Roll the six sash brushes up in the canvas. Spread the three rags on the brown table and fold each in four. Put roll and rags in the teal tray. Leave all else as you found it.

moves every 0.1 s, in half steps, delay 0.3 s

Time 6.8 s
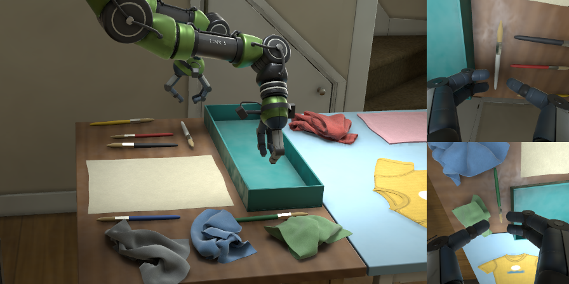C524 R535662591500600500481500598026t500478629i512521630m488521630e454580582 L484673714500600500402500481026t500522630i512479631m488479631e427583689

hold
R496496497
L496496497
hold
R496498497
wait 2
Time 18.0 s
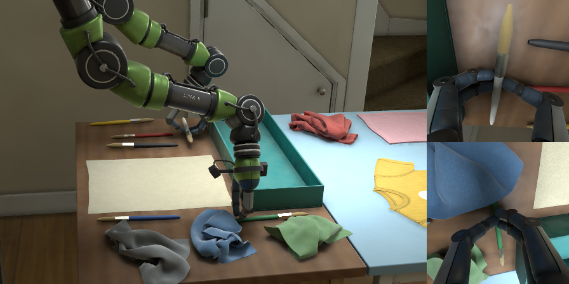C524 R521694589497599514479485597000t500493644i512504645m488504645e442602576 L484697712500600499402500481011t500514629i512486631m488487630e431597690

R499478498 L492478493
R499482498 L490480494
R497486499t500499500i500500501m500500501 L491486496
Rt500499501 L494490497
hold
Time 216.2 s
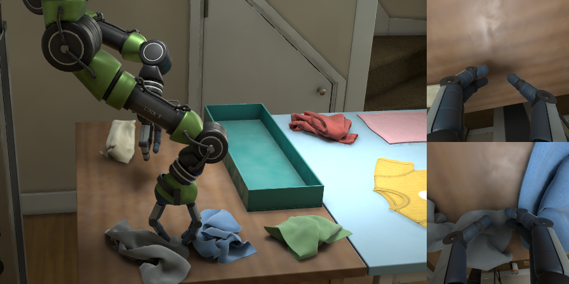C524 R484697563501600500599500511021t500480645i512519646m488519647e431591569 L462678635500600500484500401032t500525645i512476646m488476646e391590684

Rt500505500i500495500m500495500
Rt500505500i500495500m500495500
Rt500505500i500495500m500495500
Rt500505500i500495500m500495500
Rt500505500i500495500m500495500
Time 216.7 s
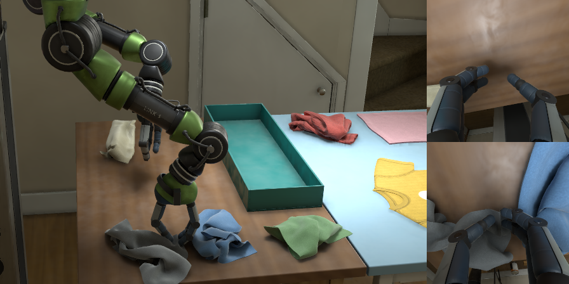C524 R484697563501600500599500511006t500488645i512512647m488511647e431591569 L462678635500600500484500401032t500525645i512476646m488476646e391590684

Rt500505500i500495500m500495500
Rt500506500i500495500m500494500
Rt500505499i500494499m500493499
Rt500504498i500498499m500497498
Rt500510495i500493497m500492496
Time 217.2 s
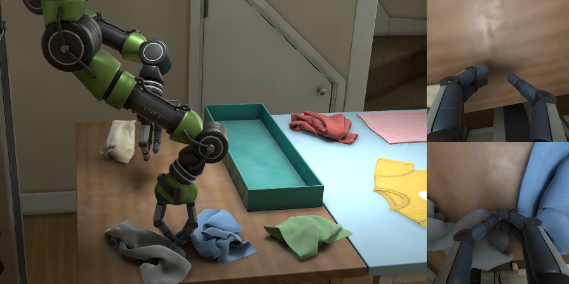C524 R484697563501600499599499511000t500492647i512507647m488507648e431591569 L462678635500600500484500401032t500525645i512476646m488476646e391590684

Rt500515493i500490495m500489495
Rt500517491i500487494m500486494
Rt500517492
Ri500488495
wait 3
R498502501
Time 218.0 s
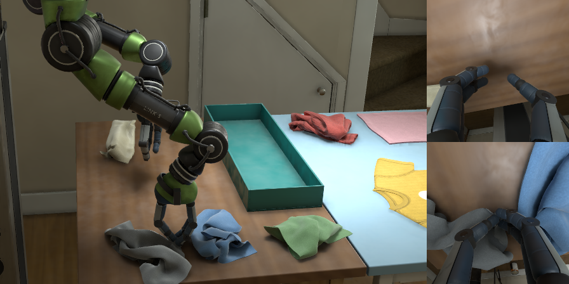C524 R484697563500600500599500511000t500494646i512505647m488506647e431591569 L462678635500600500484500401032t500525645i512476646m488476646e391590684

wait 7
R498498501
R498494501
R497486499502502499500
R497480499501504497500
R497476499
R498476501499504498500 L497500499
R498476501501504497500
R498476501
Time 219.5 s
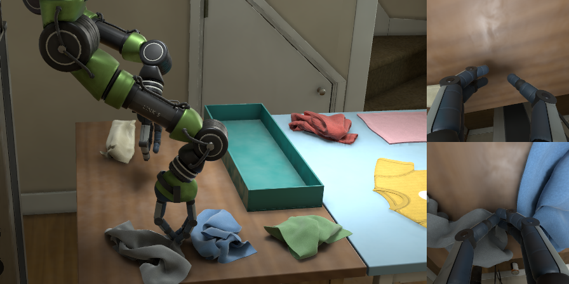C524 R484695563501600500600499509000t500494646i512505647m488506647e428591570 L462678635500600500484500401032t500525645i512476646m488476646e391590684

R497476499501504497500
R498478501
R498480501
R498484501499502498500
hold
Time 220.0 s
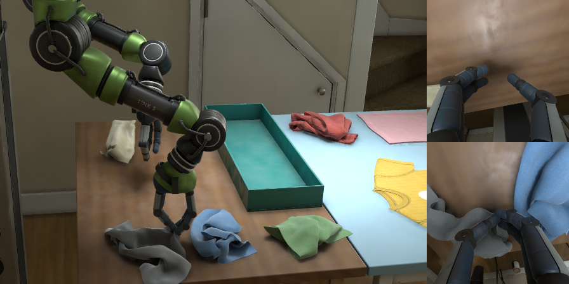C524 R484689563503600500600497507000t500494646i512505647m488506647e424591570 L462678635500600500484500401032t500525645i512476646m488476646e391590684

hold
hold
hold
R498486501503504489500
R496470505507508480500
R493450508510516474500
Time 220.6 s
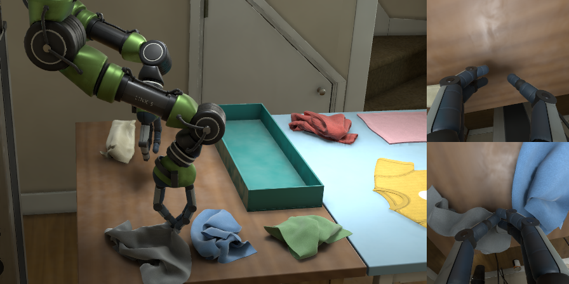C524 R484687563504600500600496505000t500494646i512505647m488506647e422591570 L462678635500600500484500401032t500525645i512476646m488476646e391590684

R492434514512520473500
R493426520512524473500
R493426525513526474500
R493428529513528479500
R494428531514528485500
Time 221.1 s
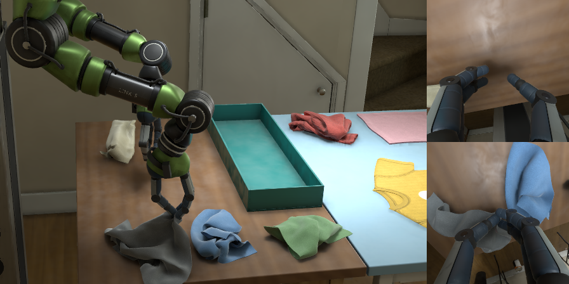C524 R483678565520598505598481495000t500494646i512505647m488506647e407590572 L462678635500600500484500401032t500525645i512476646m488476646e391590684

R494430533514528488500
R494430533515528489500
R493432536515528489500
R492432539516528491500
R493434541515528494500
